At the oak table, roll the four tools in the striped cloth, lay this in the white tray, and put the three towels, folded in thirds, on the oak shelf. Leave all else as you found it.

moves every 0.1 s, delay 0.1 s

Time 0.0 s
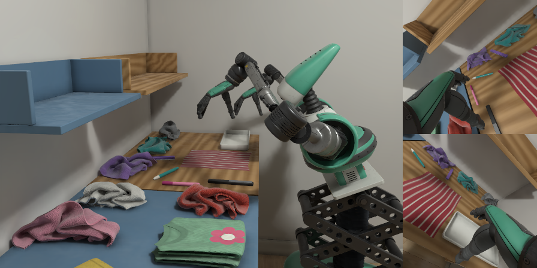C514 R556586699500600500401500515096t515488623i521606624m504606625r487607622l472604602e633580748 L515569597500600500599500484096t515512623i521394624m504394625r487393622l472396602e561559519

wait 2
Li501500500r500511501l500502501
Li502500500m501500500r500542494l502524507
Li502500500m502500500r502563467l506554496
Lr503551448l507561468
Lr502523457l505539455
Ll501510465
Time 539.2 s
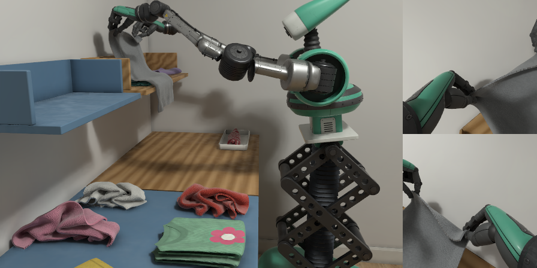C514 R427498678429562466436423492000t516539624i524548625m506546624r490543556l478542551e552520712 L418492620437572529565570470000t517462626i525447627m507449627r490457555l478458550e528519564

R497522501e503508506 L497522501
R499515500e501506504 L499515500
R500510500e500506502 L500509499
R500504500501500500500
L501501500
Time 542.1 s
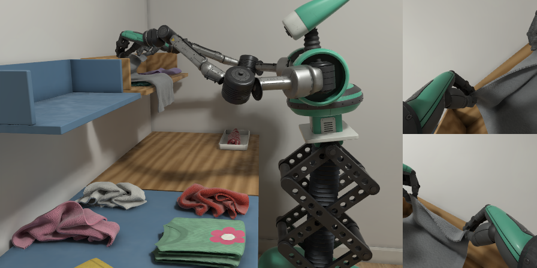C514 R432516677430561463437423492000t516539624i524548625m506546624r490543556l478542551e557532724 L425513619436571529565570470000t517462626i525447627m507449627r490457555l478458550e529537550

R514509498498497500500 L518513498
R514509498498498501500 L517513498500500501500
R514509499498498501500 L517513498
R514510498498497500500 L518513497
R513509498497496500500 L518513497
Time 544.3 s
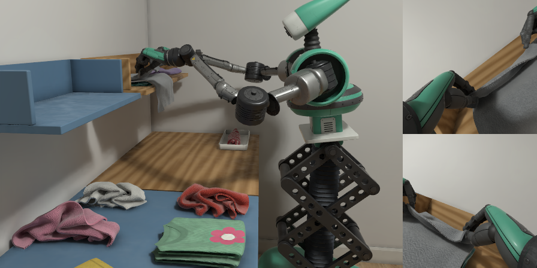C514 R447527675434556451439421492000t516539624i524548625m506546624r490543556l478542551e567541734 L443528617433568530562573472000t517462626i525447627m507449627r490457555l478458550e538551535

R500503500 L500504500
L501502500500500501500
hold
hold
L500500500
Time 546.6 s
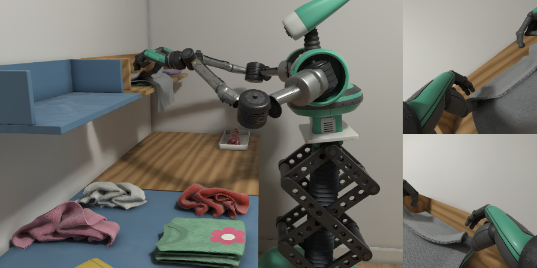C514 R447527676433555451440420492021t515529624i524564625m506565625r490541566l479539559e568541735 L443528616431565532559576473020t515471624i524436625m506436625r490459566l478461560e539553534

R502499501e502497502 L502498500
R502498501e502498502
R501499501e501500501 L501499499
L501499499
hold
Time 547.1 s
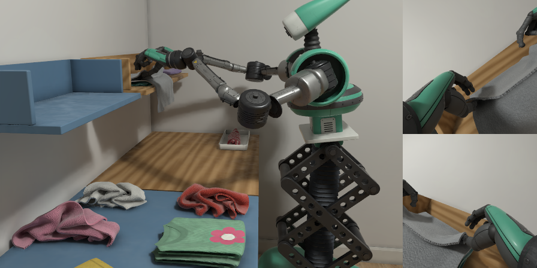C514 R447527676433555451440420492021t515529624i524564625m506565625r490541566l479539559e568540735 L444528616431565532559576473020t515471624i524436625m506436625r490459566l478461560e539553534

hold
R503498506501502500500 L503499494
R506498513503505499500 L507498487
R511497515506509499500 L511497483
R516495513508511499500 L515496484501499500500e512495482
R518494511509513499500 L516496485e512495483
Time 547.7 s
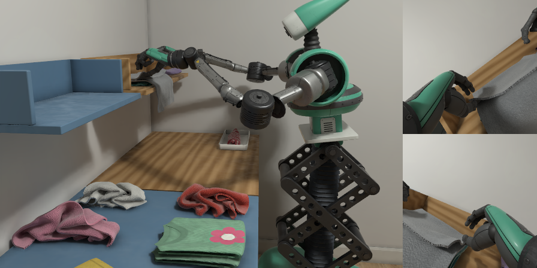C514 R449527681431558458439421492021t515529624i524564625m506565625r490541566l479539559e571541737 L446527612430565532559576473020t515471624i524436625m506436625r490459566l478461560e542552529

R519494508510514499500 L516496488500498501500
R522498502509514501500 L516499492499497503500
R523501497507511503500 L516501496499496505500
R515502497504506503500 L511502499500497503500
R506500498
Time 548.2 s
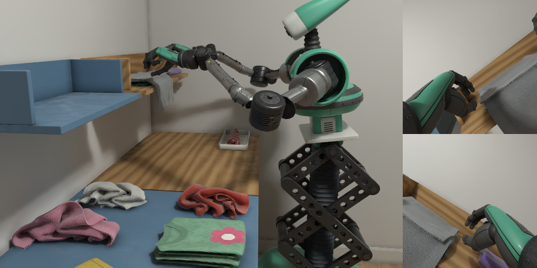C514 R459525684424562482438422495021t515529624i524564625m506565625r490541566l479539559e576547740 L454526606427562529557578475020t515471624i524436625m506436625r490459566l478461560e548553523

hold
hold
hold
R500500500
R506501498501503501500t500494500i500506500m500506500 L504501501500498502500t500506501i500494500m500494500
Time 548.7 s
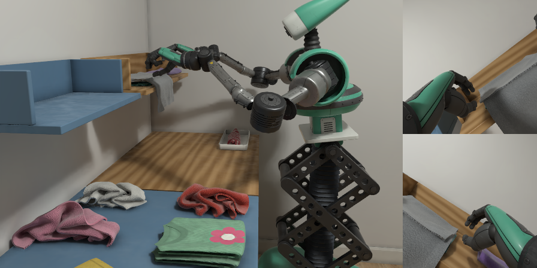C514 R461525684422561486439421495021t515529624i524564625m506565625r490541566l479539559e576547740 L456527606426561528556579476020t515471624i524436625m506436625r490459566l478461560e548553522

R517503494503506503500t500489500i500512500m500511500 L511503501499496505500t500512501i500488500m500488500
R526505491505509505500t500489500i500512500m500511500 L516505501499494507500m500489500
R529505490506510506500i500507500 L518504501500493508500i500493500m500493500
R527507490505509508500 L518506502500494509500
R523510491503507510500 L517510501501494511500
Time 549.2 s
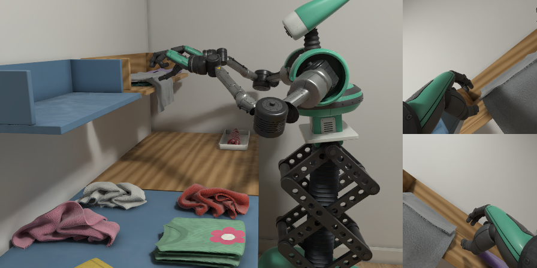C514 R470527681418557498444418496043t515518624i524576625m507576626r490541566l479539559e579552740 L461528606419554521551584480043t514482625i524424625m506424626r490459566l478461560e550558522

R519515492502506513500 L516514502502495512500
R516518492501504515500 L515517502504496514500e516525502
R514521492500502517500 L514519502504496515500e517527504
R513522492499502518500e514526494 L514521502504496516500e518528507
R513522492499502518500 L515520502504496516500e518528509
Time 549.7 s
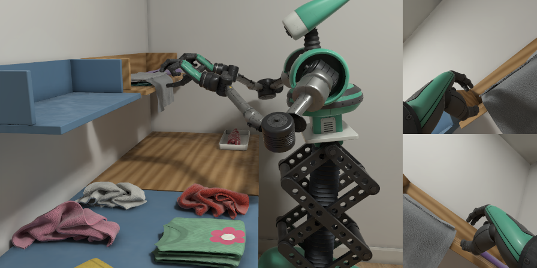C514 R480534677407535507465406498045t515517624i524577625m507577626r490541566l479539559e585564739 L469535607407533516532594489044t514483625i524423625m506423626r490459566l478461560e558570523

R513521492500502518500 L514520502505496516500e517525510
R512522493500501517500 L513520502505497516500
R510520493500500517500 L511519502504500516500
R507521494500498516500 L508520503504503515500
R503520495500495516500 L504521503504507514500
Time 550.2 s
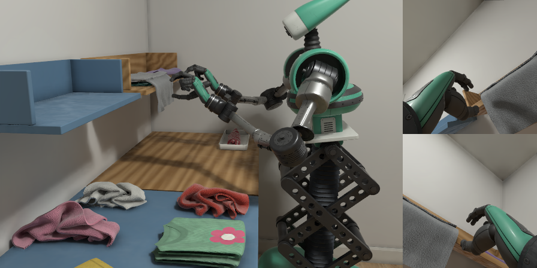C514 R486544673401505509495400500045t515517624i524577625m507577626r490541566l479539559e590575734 L475544607401505512504600499044t514483625i524423625m506423626r490459566l478461560e566582527

R501520496500493515500 L502521504504510514500
R501521495500493514500 L501521504504511514500
R501521495500493514500 L501520504504511513500
R500520496500493515500 L501520503504511513500
R500518496500493513500 L502518503503510513500
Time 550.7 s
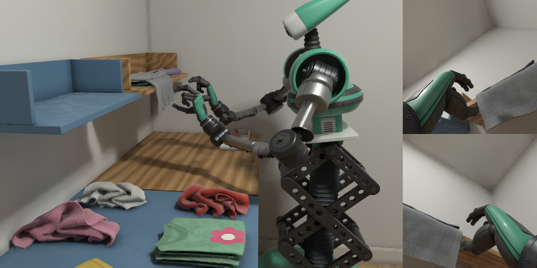C514 R488555670402478498521402501045t515517624i524577625m507577626r490541566l479539559e589580730 L477554610406478527480598508044t514483625i524423625m506423626r490459566l478461560e566583529

R500516496500494511500 L501516503503508511500
R501510497500496507500 L501511502502506507500
R501504499
R501500500500500501500
L500499500
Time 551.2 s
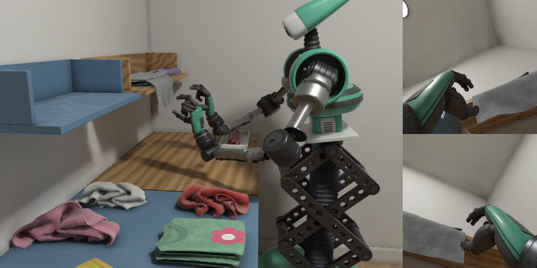C514 R488561668408463490537407504045t515517624i524577625m507577626r490541566l479539559e585581725 L478561611415462537466593515044t514483625i524423625m506423626r490459566l478461560e562584534

hold
R497503501500500501500 L498502501500500501500
R493507501500500503500 L496505502501500503500
R489510501499500505500 L494509504503500505500
R487513502499500507500 L492511505503500506500
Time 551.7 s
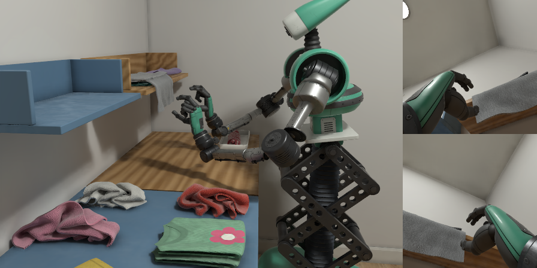C514 R487561668408461490539408504045t515517624i524577625m507577626r490541566l479539559e583582723 L477561611416461537465592515044t514483625i524423625m506423626r490459566l478461560e561584535

R486513502499500507500 L491511506503500506500
R486511502499500506500 L491509505502500506500
R485508502500500504500 L489506505502500504500
R483503503 L486502504501500502500
R482500503 L485500504
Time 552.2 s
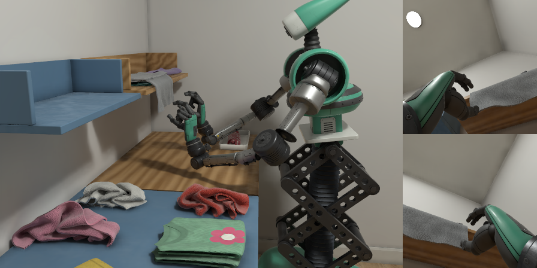C514 R479568669414450490549413505045t515517624i524577625m507577626r490541566l479539559e575584713 L472566614420450535455587520044t514483625i524423625m506423626r490459566l478461560e556586547

R482499503 L485500503
R483499503 L484499503
R483497502 L485497503
R485495502 L487495502
R489491502 L489492501
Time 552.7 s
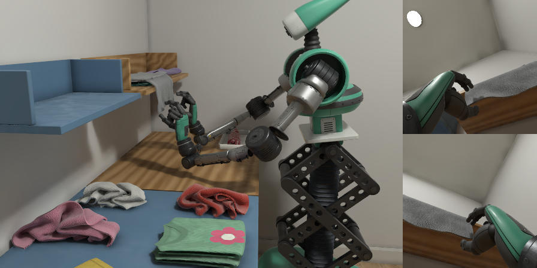C514 R470567671414450490550413505045t515517624i524577625m507577626r490541566l479539559e568581707 L464566616421450535454586520044t514483625i524423625m506423626r490459566l478461560e551585554

R494491501 L492491501
hold
hold
hold
hold
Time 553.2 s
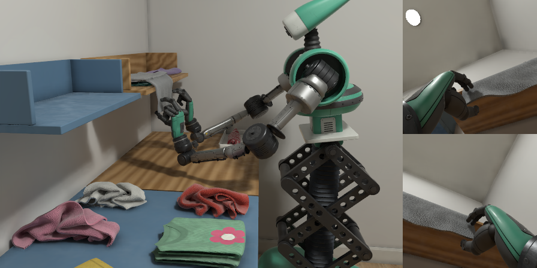C514 R467564671414450490549413505045t515517624i524577625m507577626r490541566l479539559e566580706 L461563617421450535454587520044t514483625i524423625m506423626r490459566l478461560e549584555

hold
hold
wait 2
Rt500506500i500495500m500494500 Lt501491500i500505500m500506500
R500499500
Ri500495500m500494500 L500499500t500492500i500505500m500506500
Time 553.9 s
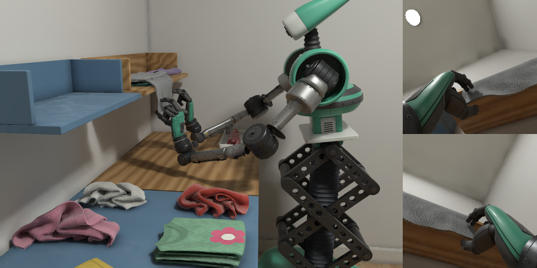C514 R467565671414450490549413505039t515520624i524574625m507574626r490541566l479539559e566580706 L461563616421450535454587520038t515479625i524426625m506426626r490459566l478461560e549584555

Rt500504500i500495500m500494500 Lt500494500i500505500m500506500
Rt500504500m500494500 Lt500494500i500505500m500506500
Rt500504500i500495500m500494500 Lt500494500i500505500m500506500
Rt500504500i500495500m500494500 Lt500494500i500505500m500506500
Rt500504500i500495500m500494500 Lt500494500i500505500m500506500
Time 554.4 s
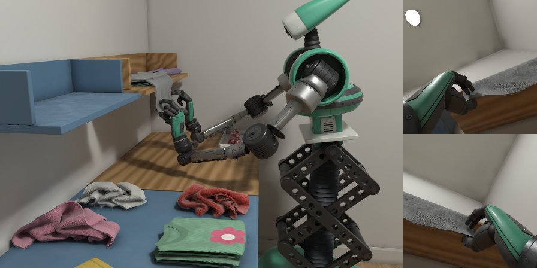C514 R467564671414450490549413505025t515526624i524567625m507564626r490541566l479539559e566580706 L461563617421450535454587520019t515468625i524434625m506435626r490459566l478461560e549584555

Rt500504500i500495500m500494500 Lt500494500i500505500m500506500
Rt500505500i500495500m500494500 Lt500494500i500505500m500506500
Rt500505500i500495500m500494500 Lt500494500i500505500m500506500
Rt500505500i500495500m500494500 Lt500493499i500506500m500506499
Rt500505500i500495500m500494499 Lt500493499i500506500m500507499
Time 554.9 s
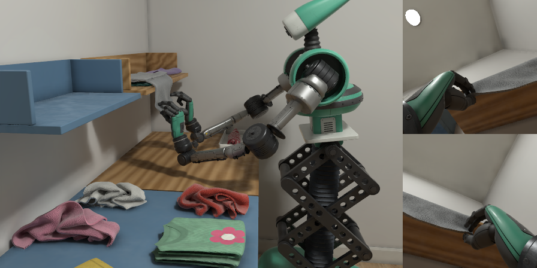C514 R467564671414450490549413505009t515533625i524559625m507555626r490541566l479539559e566580706 L461563616421450535454587520003t515460625i524441626m506444626r490459566l478461560e549584555

Rt500505500i500495500m500494499 Lt500493499i500506500m500507499
Rt500505500i500495500m500494499 Lt500498499i500508499m500508499
Rt500506500i500494500 Li499509498m500503498
Rt500505499i499494499 Lt500495498m499505497
Ri499494498m499496498 Lt501481494i497508497m499510495r500500499l501500499
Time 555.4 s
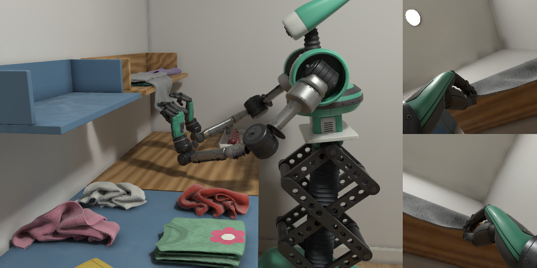C514 R467564671414450490549413505003t515535626i525553626m507552627r490541566l479539559e566580706 L461563616421450535454587520001t515463626i525448626m507446627r490459566l478461560e549584555

Rt501518494i497492497m498489495r500500499 Lt503468487i496513494m498516492r500500497l501500497
Rt503531488i496487495m497483491r500500497l500501498 Lt505458479i494518491m497520488
Rt505541480i495482492m497478487l501500497 Lr500500497l501500497
Ri495482491r500500497l501501497 Lm496520488r500500497l501500498
Rr500500497l501501498 Ll500500498
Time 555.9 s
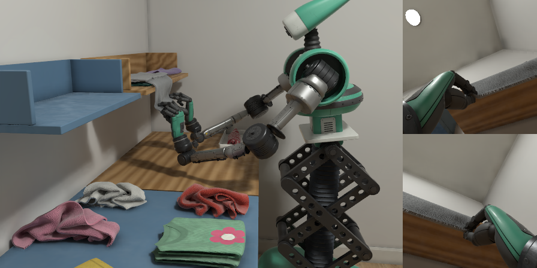C514 R467564671414450490549413505000t515536625i522550625m507552627r490540564l479539557e566580706 L461563617421450535454587520000t514459625i527449625m508447627r490459562l479461556e549584555

R500498500r500500497l500500498 L500499499r500500497l500500498
Rr500500497l500500498 L500498500i493515493l500500498
R501497501r500500497l500500498 L499497500r500499497l500499498
R501497501l500501498 L499497500i494516492l500499498
R501497500r500501497l500501498 Li498519491r499499498l500499498
